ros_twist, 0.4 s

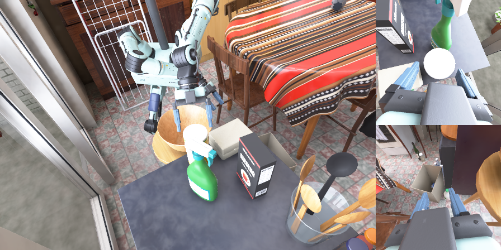R 122 372 680, 39 69 -61, 87 -50 -1, 52. L 516 383 946, 59 23 -77, 36 -93 0, 94. Camera 975 568 1479, -62 -28 -73, -29 95 -12

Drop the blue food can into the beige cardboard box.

right_twist: {linear: {x: 0.000, y: 0.000, z: 0.000}, angular: {x: 0.00, y: 0.00, z: 0.00}}
right_gripper: {position: 0.052}
left_twist: {linear: {x: 0.052, y: 0.019, z: -0.070}, angular: {x: 0.00, y: 0.00, z: 0.00}}
left_gripper: {position: 0.094}
